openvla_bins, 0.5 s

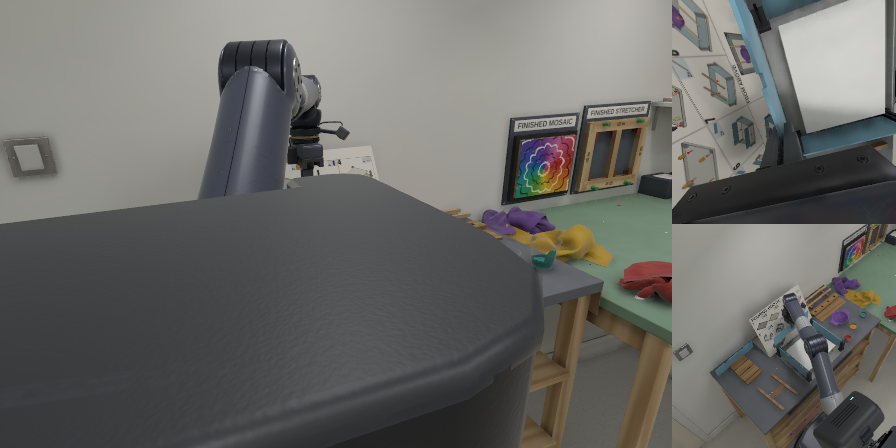R -64 -67 924, 3 94 34, 34 31 -89, 4. Base. Camera 443, -4 -94 -34

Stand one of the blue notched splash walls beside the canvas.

150 141 136 128 128 128 1 128 128 128
